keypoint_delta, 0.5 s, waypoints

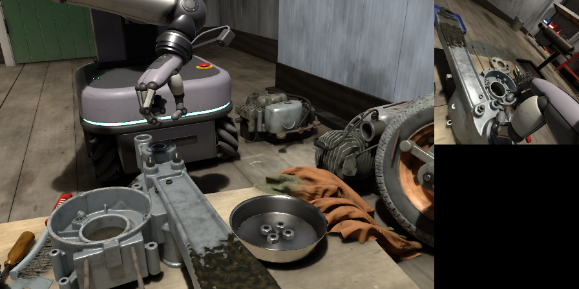R -88 212 588, 11 98 -18, -65 -7 -76, 12, tips 14 22 90, 14 57 92, 6 36 62, -9 34 56. Camera 465, -1 39 92, 100 4 0

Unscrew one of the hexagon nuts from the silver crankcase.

R525536459476504547470508539t500499500i500500500m500500500r500500501
